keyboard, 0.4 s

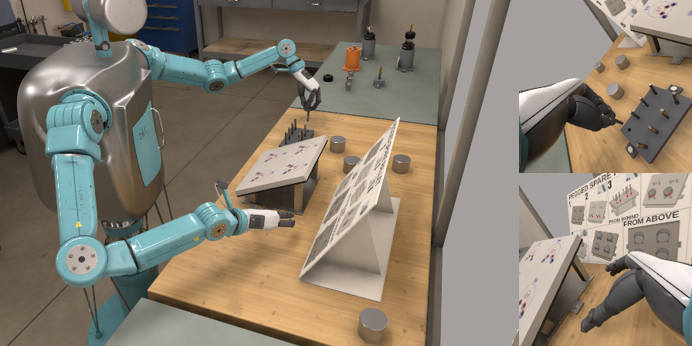R 9 703 903, 15 53 83, 97 6 -21, 96, tips 15 -12 123, 21 106 124, 4 106 125. L 163 634 1448, 1 100 0, -80 1 60, 0, tips 15 -40 125, 21 -47 125, 4 -55 126. Base. Camera 1620, -1 53 85, 100 3 0

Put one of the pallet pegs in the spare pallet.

L> a22 r41 s66 k1 l4 thumb 0 1 0 middle 0 1 -1
